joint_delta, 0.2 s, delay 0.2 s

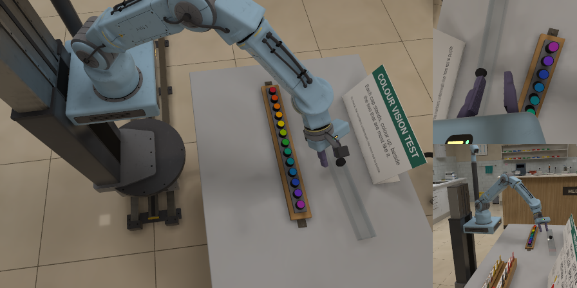R joints 29 48 -1 83 -57 29 -112, 631 -402 95, 27 -55 -79, -90 -44 0, 35. Torso joints 523. Base. Camera 320 -659 837, 4 42 -91, 99 -13 -2

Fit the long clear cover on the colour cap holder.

R477536509456490490491500 B500500500
